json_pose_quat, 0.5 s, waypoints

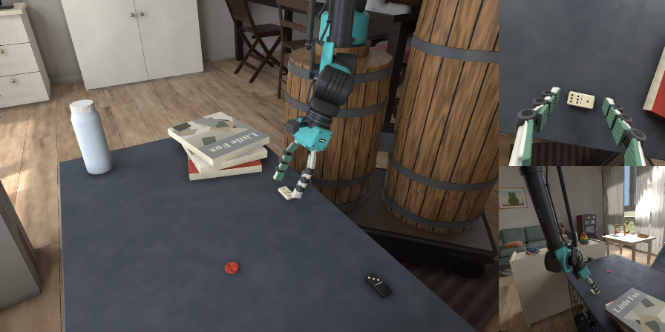R 244 613 52, 31 31 -90, 71 -71 0, 74. Camera 89 1315 545, 29 -80 -53, -94 -33 -3
{"arm": {"position": [0.244, 0.613, 0.052], "rotation": [0.085, -0.900, -0.374, -0.205], "gripper": 0.074}}

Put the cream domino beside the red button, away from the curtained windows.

{"arm": {"position": [0.245, 0.614, 0.042], "gripper": 0.034}}
